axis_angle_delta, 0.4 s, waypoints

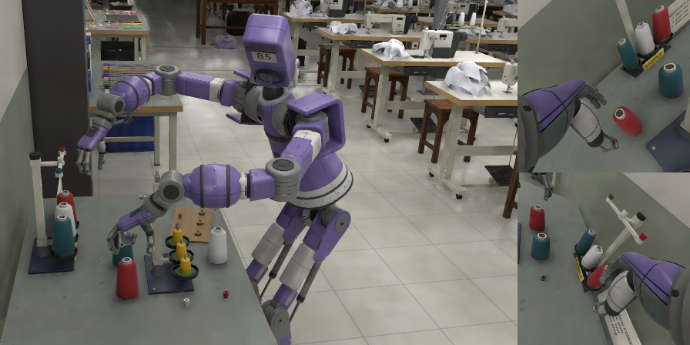R 611 -250 222, 0 0 -100, 89 45 0, 42, tips 15 18 124, 23 75 126, 7 75 125, -10 40 66. L 657 210 163, 0 -1 -100, -88 48 0, 72, tips 15 -3 124, 24 -90 126, 6 -90 125, -10 -40 66. Base. Camera 1189 1596 985, -52 -77 -37, -84 53 6

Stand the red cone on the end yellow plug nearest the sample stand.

right position: 0.0 0.0 0.0; rotation: 0.93 0.33 0.17 0.1; thumb: 0.0 0.0 0.0; index: 0.0 -0.1 0.0; middle: 0.0 0.0 0.0; ring: 0.0 0.0 0.0
left position: 2.1 -1.0 -1.5; rotation: 0.07 -0.08 -0.99 4.5; thumb: 0.0 0.0 0.0; index: 0.0 0.0 0.0; middle: 0.0 0.0 0.0; ring: 0.0 0.0 -0.1
base: 0.0 0.0 0.0
